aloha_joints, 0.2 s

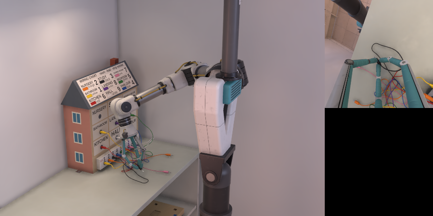R joints 73 49 -97 99 92 -83 57, 465 -258 54, -33 5 -94, 93 -13 -34, 8, tips 0 -12 198, 8 3 199, -10 4 199. Torso joints 522. Base. Camera -472 1439 1011, 41 -85 -33, -90 -43 -1
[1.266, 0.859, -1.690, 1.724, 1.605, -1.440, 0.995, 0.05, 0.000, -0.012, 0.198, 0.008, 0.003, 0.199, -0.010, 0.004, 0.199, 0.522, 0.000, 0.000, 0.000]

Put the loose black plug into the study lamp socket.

[1.327, 0.929, -1.658, 1.831, 1.610, -1.486, 0.917, 0.00, 0.000, -0.008, 0.197, -0.001, -0.001, 0.196, -0.002, 0.001, 0.196, 0.523, 0.000, 0.000, 0.000]
